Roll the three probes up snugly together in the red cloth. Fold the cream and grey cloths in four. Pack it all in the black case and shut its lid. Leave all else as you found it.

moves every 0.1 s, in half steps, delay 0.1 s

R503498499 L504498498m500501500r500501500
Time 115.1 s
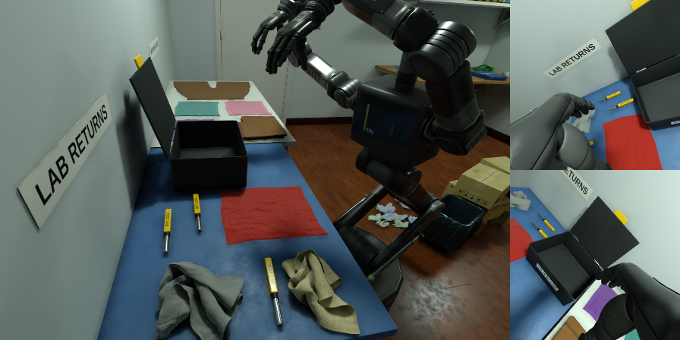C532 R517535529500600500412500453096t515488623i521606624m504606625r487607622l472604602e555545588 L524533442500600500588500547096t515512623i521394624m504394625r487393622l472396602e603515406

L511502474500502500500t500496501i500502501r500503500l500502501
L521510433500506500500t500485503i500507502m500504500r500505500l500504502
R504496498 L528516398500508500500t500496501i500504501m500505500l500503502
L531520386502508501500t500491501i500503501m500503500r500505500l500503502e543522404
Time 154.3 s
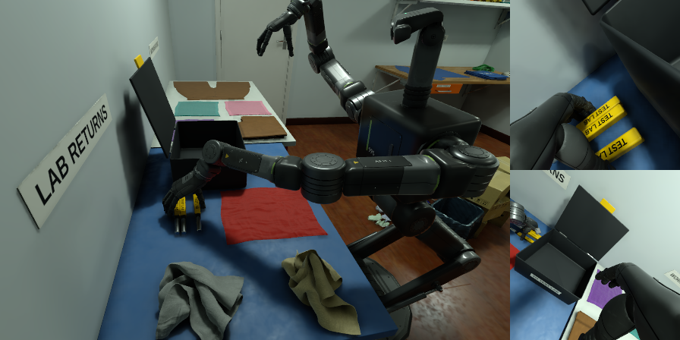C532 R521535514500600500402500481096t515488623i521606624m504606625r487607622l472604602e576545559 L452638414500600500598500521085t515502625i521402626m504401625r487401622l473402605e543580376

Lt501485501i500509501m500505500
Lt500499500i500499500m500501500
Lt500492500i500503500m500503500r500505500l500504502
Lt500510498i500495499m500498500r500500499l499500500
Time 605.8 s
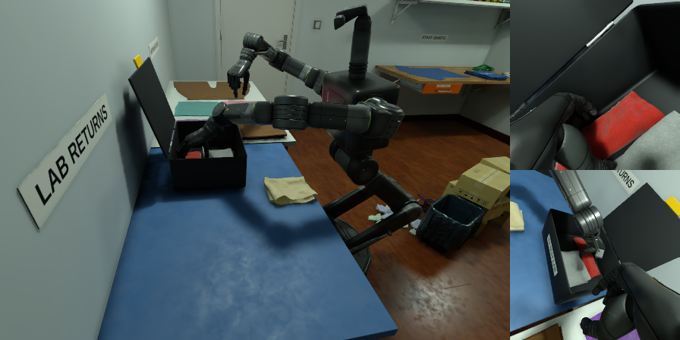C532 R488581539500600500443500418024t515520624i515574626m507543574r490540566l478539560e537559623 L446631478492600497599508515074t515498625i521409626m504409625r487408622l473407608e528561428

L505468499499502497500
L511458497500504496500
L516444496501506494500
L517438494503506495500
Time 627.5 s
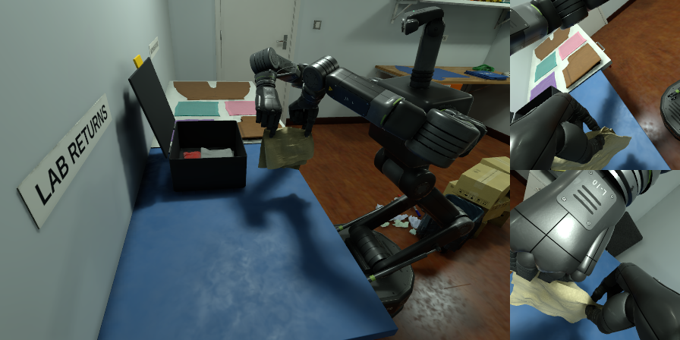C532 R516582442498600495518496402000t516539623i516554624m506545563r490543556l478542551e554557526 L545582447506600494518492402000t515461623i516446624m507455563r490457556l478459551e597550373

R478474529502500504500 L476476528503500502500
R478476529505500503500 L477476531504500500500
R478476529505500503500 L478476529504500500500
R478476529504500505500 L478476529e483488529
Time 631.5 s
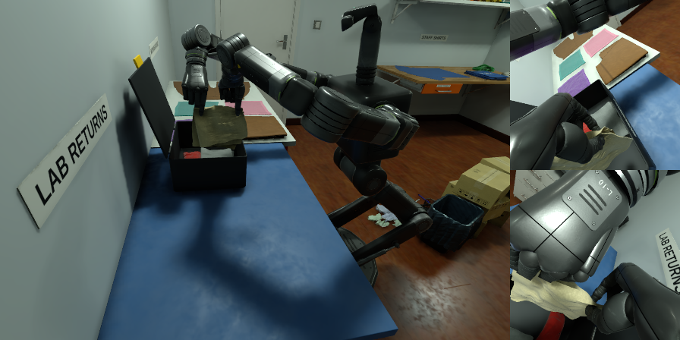C532 R460573455493600500518501402000t516539623i516554624m506545563r490543556l478542551e510550527 L490573460505600499518498402000t515461623i516446624m507455563r490457556l478459551e544546387

hold
hold
hold
hold
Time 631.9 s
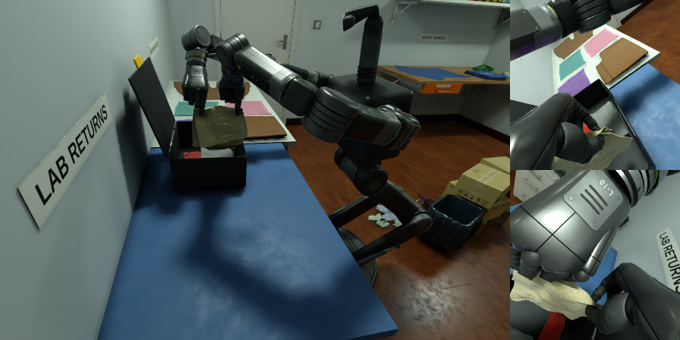C532 R460573455493600500518501402000t516539623i516554624m506545563r490543556l478542551e510550526 L489574460505600499518498402000t515461623i516446624m507455563r490457556l478459551e543546388

hold
hold
hold
hold
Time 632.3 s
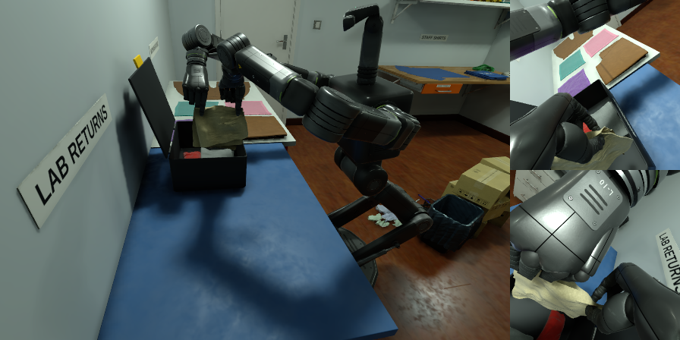C532 R460573455493600500518501402000t516539623i516554624m506545563r490543556l478542551e510550526 L489573460505600499518498402000t515461623i516446624m507455563r490457556l478459551e543546387

hold
hold
hold
hold
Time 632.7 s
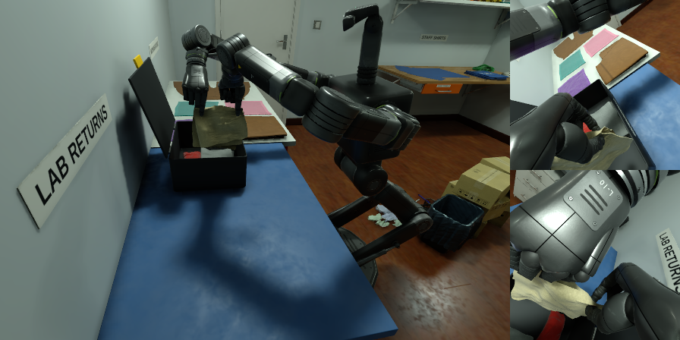C532 R460573455493600500518501402000t516539623i516554624m506545563r490543556l478542551e510550526 L489573460505600499518498402000t515461623i516446624m507455563r490457556l478459551e543546387

hold
hold
hold
R498506503498500499500 L498506503498500499500
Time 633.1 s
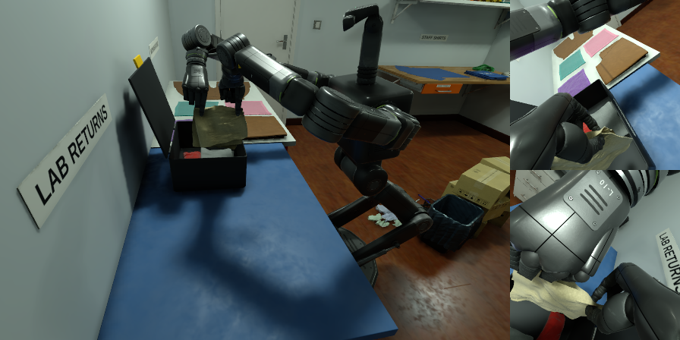C532 R460573455493600500518501402000t516539623i516554624m506545563r490543556l478542551e510550526 L489573460505600499518498402000t515461623i516446624m507455563r490457556l478459551e543546387

R495516504496500500500 L493514503
R491522507494502499500 L490522506496500500500
R491522507 L490520506496500500500
R495522504496502500500 L495522504496502500500
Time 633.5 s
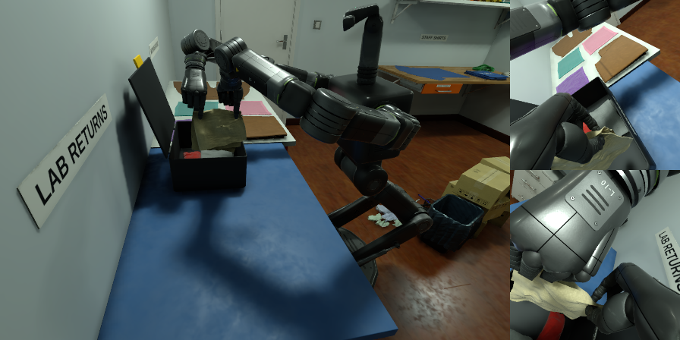C532 R458576455494600497518498402000t516539623i516554624m506545563r490543556l478542551e509552527 L487577461506600497518496402000t515461623i516446624m507455563r490457556l478459551e542547388

R501524503496500500500 L499524502496502500500
R502526501496500500500 L503526499494500499500
R503526499496500500500 L502526501
R503528499496500500500 L502526501496500500500
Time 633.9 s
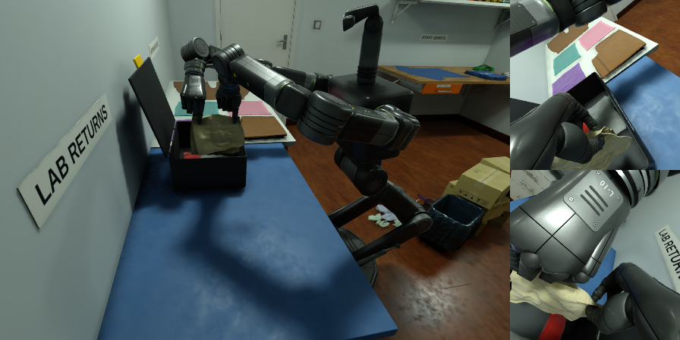C532 R458581455494600495517496402000t516539623i516554624m506545563r490543556l478542551e508556530 L487582461507600494517493402000t515461623i516446624m507455563r490457556l478459551e541549390

R503526502496500500500 L502526501496500500500
R503526502496500500500 L503526499494500499500
R503526502496500500500 L503526499494500499500e498502503
R502526497496500500500 L504526498493500500500
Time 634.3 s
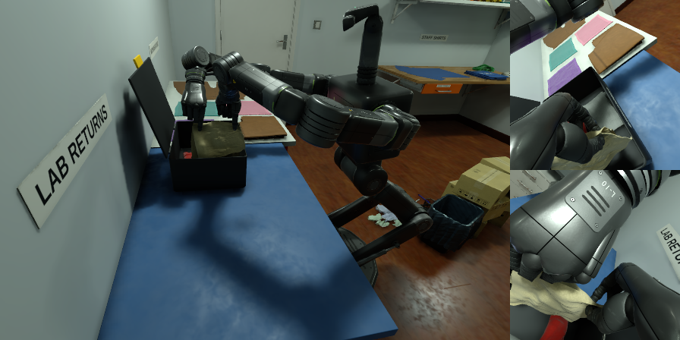C532 R458587455494600492517493402000t516539623i516554624m506545563r490543556l478542551e507561533 L487587460508599490518489402000t515461623i516446624m507455563r490457556l478459551e540551390

R505524491494500499500 L506524494491500499500
R506524490494500499500 L505524491489500498500
R505524491494500499500 L503524490489500498500
R505524491493500500500 L505524491489500498500
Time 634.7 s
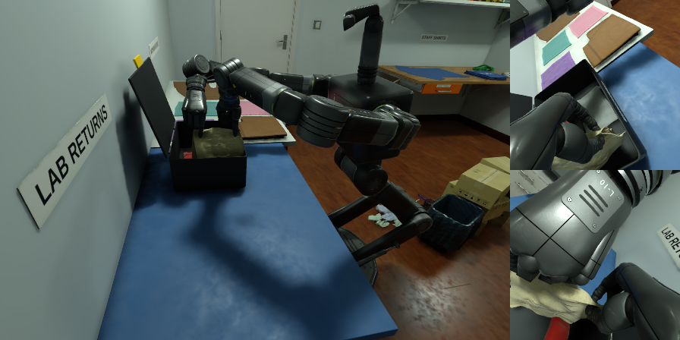C532 R458592453495599488517489402000t516539623i516555624m506545563r490543556l478542551e506565535 L487592459508598484517483403000t515461623i516446624m507455563r490457556l478459551e540551390

R505524491493500500500 L505524491489500498500
R507522492494500499500 L507522492489500498500
R505522491494500499500e499514502 L505522491489500498500
R505522491494500499500 L505522491489500498500
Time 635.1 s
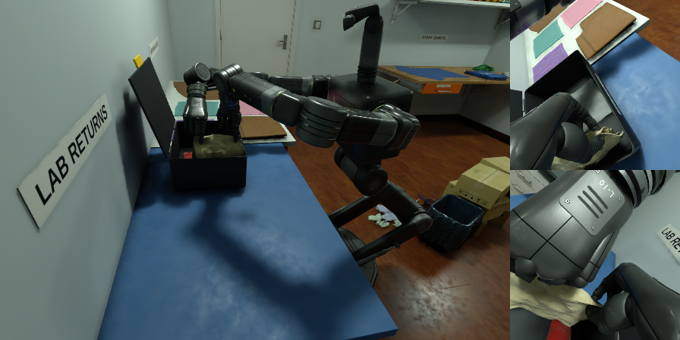C532 R459597452496599484517485403000t516539623i516555624m506545563r490543556l478542551e506570536 L488597457509597477517476404000t515461623i516446624m507455563r490457556l478459551e540551390

R506522490493500500500 L503522490488500497500
R506522490494500499500 L505522491487500499500
R505522491494500499500 L505522491487500499500e496492511
R503520490492500498500 L505522491487500499500e495492513
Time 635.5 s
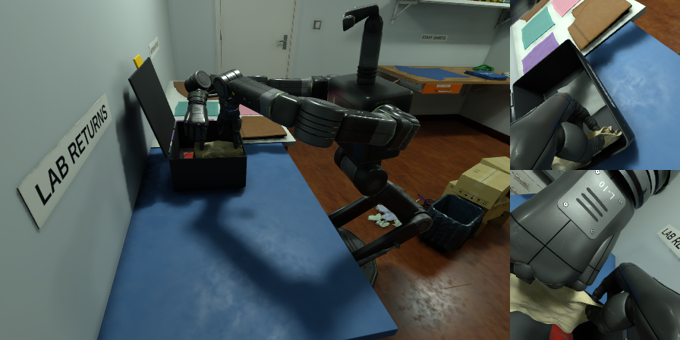C532 R459602449497598480517481403000t516539623i516555624m506545563r490543556l478542551e506573537 L488602454511595470517468407000t515461623i516446624m507455563r490457556l478459551e539552391

R505520491493500500500 L503520490488500497500e496496511
R505512496496500500500 L503512495492500498500e496504507
L504504498496500500500
R503498499
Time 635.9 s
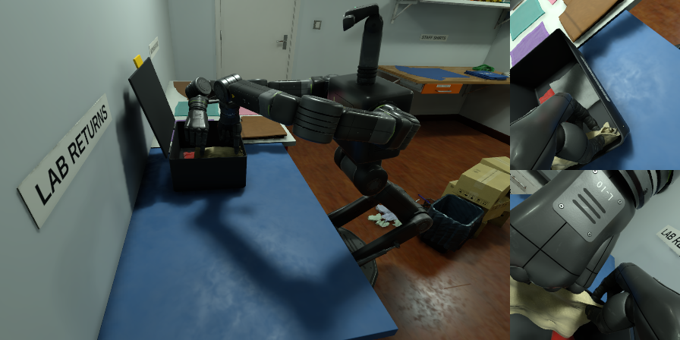C532 R460606448497597476517477404000t516539623i516555624m506545563r490543556l478542551e506577537 L489606453512592463516462409000t515461623i516446624m507455563r490457556l478459551e538551393

hold
hold
L502498501
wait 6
R502488504502500501500 L502488501504500500500
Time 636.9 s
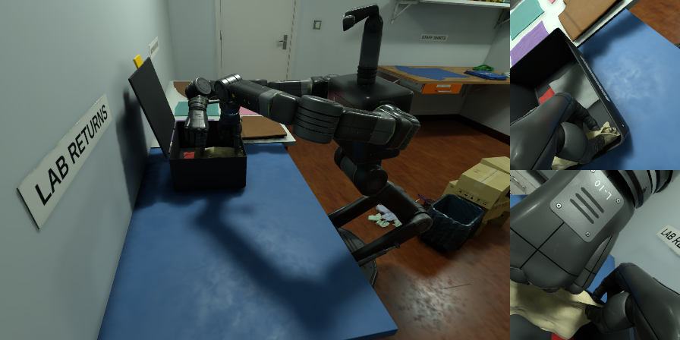C532 R460606447497597476517477404000t516539623i516555624m506545563r490543556l478542551e506577537 L489606453512592463516461409000t515461623i516446624m507455563r490457556l478459551e538551393

R502480504503500502500 L501478503508500502500
R502472504505500503500 L502472504511500502500
R503474502505500503500 L503472502511500502500
R502472504505500503500 L503474502511500502500
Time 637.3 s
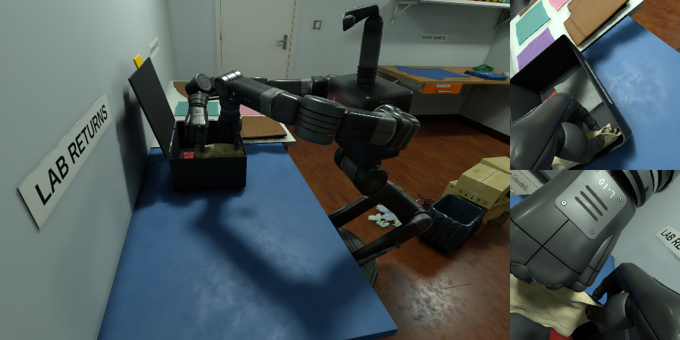C532 R460602448496598478517479404000t516539623i516555624m506545563r490543556l478542551e506575537 L489602453511594468517466407000t515461623i516446624m507455563r490457556l478459551e539551392

R502474504 L502474504511500502500
R502472504503500502500 L502474504508500502500
R502472504505500503500 L502472504508500502500
R503470507506500501500 L502470504511500502500
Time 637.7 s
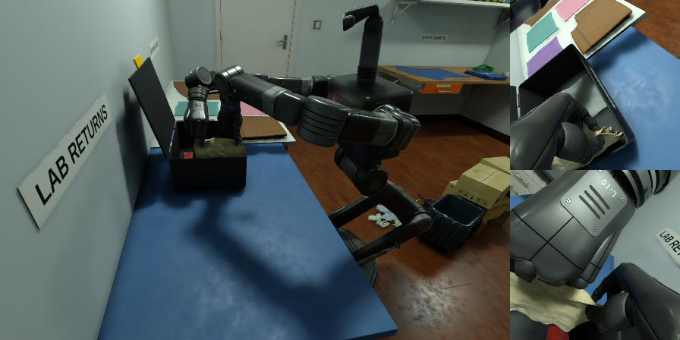C532 R460598449495598481518482403000t516539623i516555624m506545563r490543556l478542551e506571536 L489598454510596474517472405000t515461623i516446624m507455563r490457556l478459551e540551390

R503470507506500501500 L502470504511500502500
R503468507506500501500 L501470505511500502500
R503470507506500501500 L501470505511500502500
R500470507506500501500 L501468505511500502500e504492498
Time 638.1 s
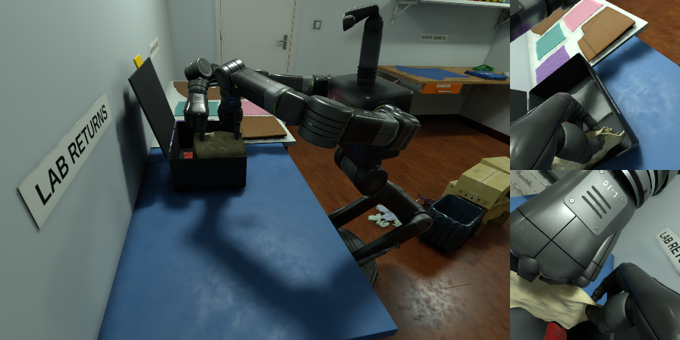C532 R460592450494599485518487403000t516539623i516555624m506545563r490543556l478542551e506567535 L489592455509598481517479404000t515461623i516446624m507455563r490457556l478459551e541550388

R500470507506500501500 L501468505511500502500
R503468507506500501500 L501468505510500503500
R503468507506500501500 L503470507510500503500
R501470505506500501500 L501470505508500502500
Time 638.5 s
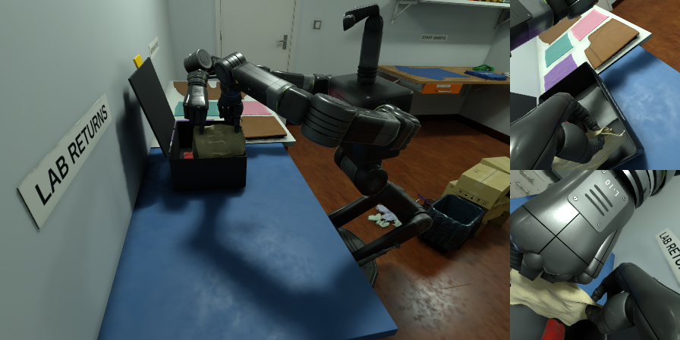C532 R460587451493599489518491402000t516539623i516555624m506545563r490543556l478542551e507562533 L489587456507599488518486402000t515461623i516446624m507455563r490457556l478459551e542549387

R501470505 L500470507506500501500
R500472507503500502500 L500472507504500500500
R502472508503500502500 L502474508504500500500
R500472507504500500500 L500472507504500500500
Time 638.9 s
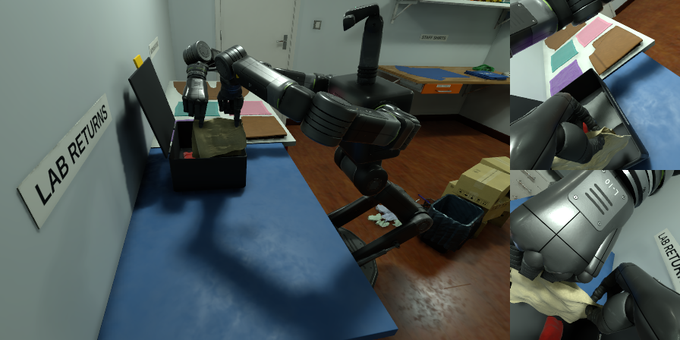C532 R459581452492599492518494402000t516539623i516555624m506545563r490543556l478542551e508559531 L488581457507599492518491402000t515461623i516446624m507455563r490457556l478459551e543548387

R500472507504500500500 L500472507504500500500
R501472505504500500500 L500472507504500500500
R503474507 L501474505504500500500
R503482507502500501500 L501482505
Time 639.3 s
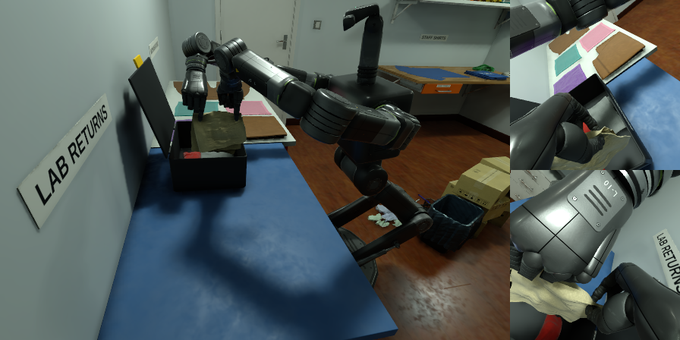C532 R459576453492600495518497402000t516539623i516555624m506545563r490543556l478542551e509555528 L488576459506600495518494402000t515461623i516446624m507455563r490457556l478459551e542547388

L501492503502500501500
hold
R502500501
hold
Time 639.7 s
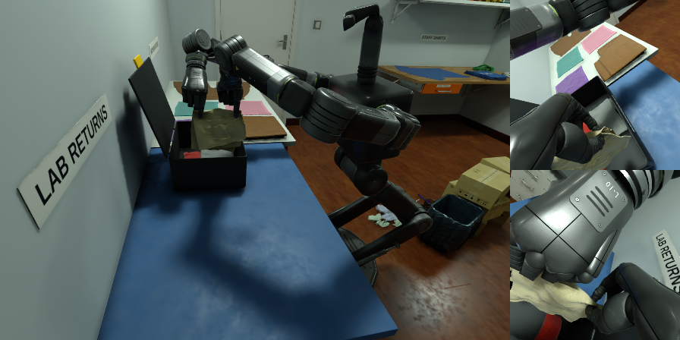C532 R459575454492600496518497402000t516539623i516555624m506545563r490543556l478542551e509553528 L488575459506600496518495402000t515461623i516446624m507455563r490457556l478459551e542547388

hold
hold
hold
hold
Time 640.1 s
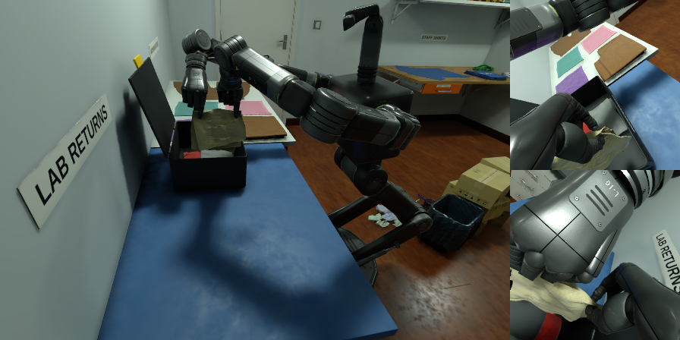C532 R459575454492600496518497402000t516539623i516555624m506545563r490543556l478542551e509553528 L488575459506600496518495402000t515461623i516446624m507455563r490457556l478459551e542547388

hold
hold
hold
hold
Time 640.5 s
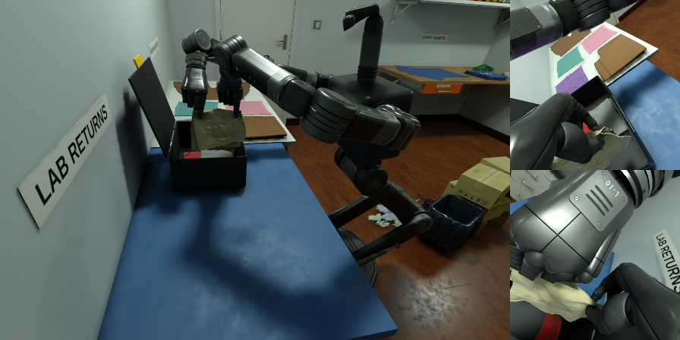C532 R459575454492600496518497402000t516539623i516555624m506545563r490543556l478542551e509553528 L488575459506600496518495402000t515461623i516446624m507455563r490457556l478459551e542547388

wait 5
R498500503499500502500 L496500502
R491502504500500504500 L492502502499500502500
R488504505 L488504505e498498508
R488504505500500504500e503496495 L488504505500500504500
R488504505499500506500 L488504505
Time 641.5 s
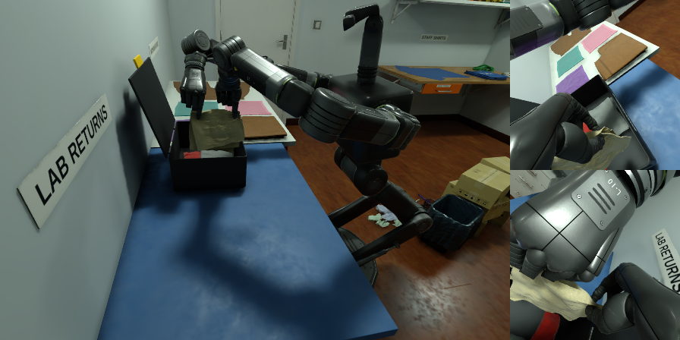C532 R457576454490599496518497402000t516539623i516555624m506545563r490543556l478542551e509553527 L486576459505600496518495402000t515461623i516446624m507455563r490457556l478459551e542547389

R488504505499500506500 L488504505
R489504503499500506500 L486504503499500502500
R489506503 L486506503498500503500
R493512503498500503500 L492512502
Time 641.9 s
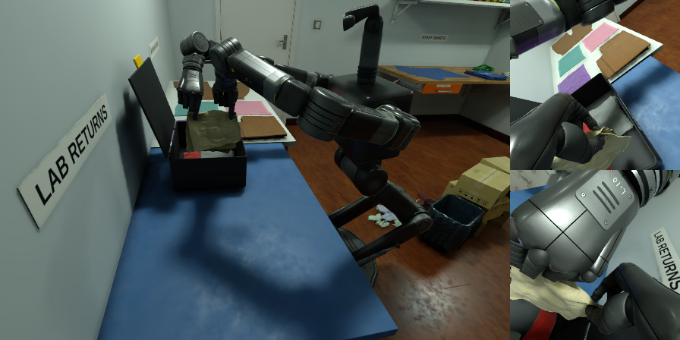C532 R454577455487599495518498402000t516539623i516555624m506545563r490543556l478542551e509553527 L483577460504600496518495402000t515461623i516446624m507455563r490457556l478459551e541547391

R501518503 L499518502497500501500
R503522502 L503522502
R503522502497500501500 L503524502497500501500
R503524502 L503524502497500501500
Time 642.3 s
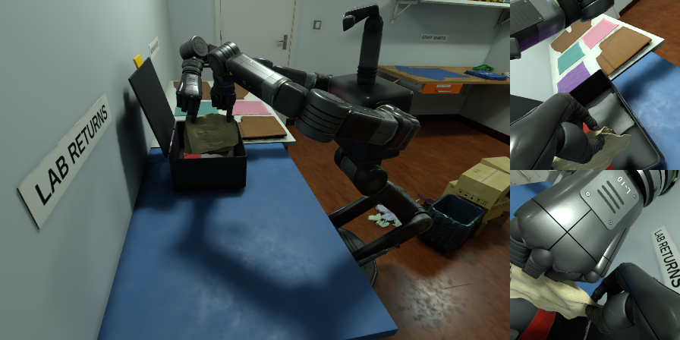C532 R453580455485599494518497402000t516539623i516555624m506545563r490543556l478542551e508555529 L482580460503600494518494402000t515461623i516446624m507455563r490457556l478459551e540548391

R502524501 L502522501496500500500
R502522501498500499500 L502522501
R503524502 L502524501
R503524502497500501500 L502524501498500499500
